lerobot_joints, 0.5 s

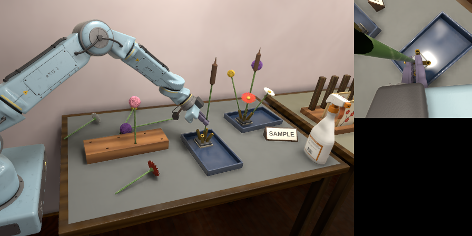R joints -30 56 -19 78 -62 30 91, 767 128 109, 64 -37 -67, -50 -86 0, 5. Torso joints 511. Base. Camera 330 -659 628, 32 80 -50, 94 -33 7
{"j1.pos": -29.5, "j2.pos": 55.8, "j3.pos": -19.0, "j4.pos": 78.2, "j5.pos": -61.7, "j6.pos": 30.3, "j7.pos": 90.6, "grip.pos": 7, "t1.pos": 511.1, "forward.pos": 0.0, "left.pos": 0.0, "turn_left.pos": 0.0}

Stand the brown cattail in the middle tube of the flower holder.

{"j1.pos": -29.9, "j2.pos": 56.6, "j3.pos": -19.6, "j4.pos": 78.2, "j5.pos": -61.9, "j6.pos": 29.5, "j7.pos": 91.9, "grip.pos": 23, "t1.pos": 511.1, "forward.pos": 0.0, "left.pos": -0.2, "turn_left.pos": 0.0}
